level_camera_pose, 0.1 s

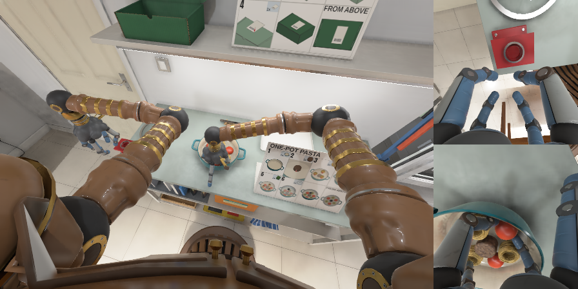R -4 791 440, 3 99 10, -97 1 24, 50, tips 0 -34 179, 141 0 162, 0 35 179, -138 0 164. L -572 649 458, 0 100 0, 93 0 36, 54, tips 0 37 179, 36 0 179, 0 -36 179, -36 0 179. Base. Camera 818, 0 81 58, 100 0 0
R499698360503599510403501524050t500500500i500500500m500500500r500500500 L357662365500600500593500536054t500500500i500500500m500500500r500500500 B500500500

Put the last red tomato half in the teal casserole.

R499698360503599510403501524034t500501499i501500500m500498499
